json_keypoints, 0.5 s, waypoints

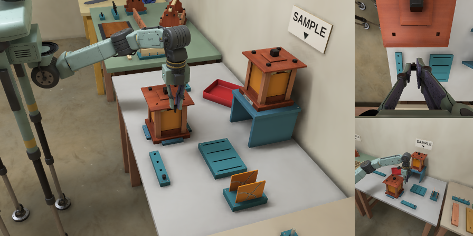R 665 -406 220, 0 -1 -100, 100 -1 0, 12. Base. Camera 374 -1323 859, 25 77 -59, 95 -30 2
{"arm": {"points": [665.8, -405.5, 339.7, 649.4, -406.1, 219.7, 681.2, -406.3, 219.6]}, "base": [0.0, 0.0, 0.000]}

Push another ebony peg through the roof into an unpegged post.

{"arm": {"points": [720.1, -334.8, 347.8, 706.4, -334.5, 227.9, 733.4, -334.5, 227.8]}}
